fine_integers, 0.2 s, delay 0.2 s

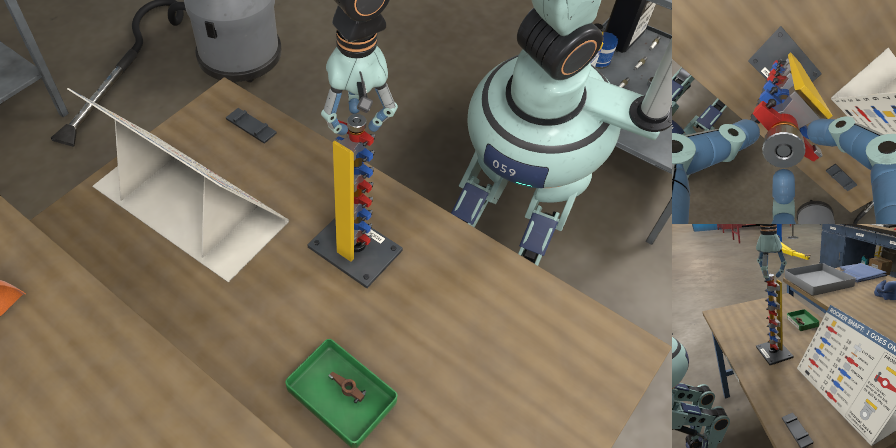R 386 -197 374, 0 0 -100, 15 -99 0, 42, tips 0 -29 146, 25 14 146, -25 14 146. Base. Camera 1076 217 1171, -49 -33 -80, -53 85 -2
38560,-19720,37441,-31311,-2327,-16,4197,0,-2916,14605,2493,1414,14650,-2534,1439,14650,0,0,0

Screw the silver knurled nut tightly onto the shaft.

38558,-19719,37442,-27265,-15575,-11,4193,0,-2985,14610,2506,1416,14644,-2587,1503,14648,-18,15,0
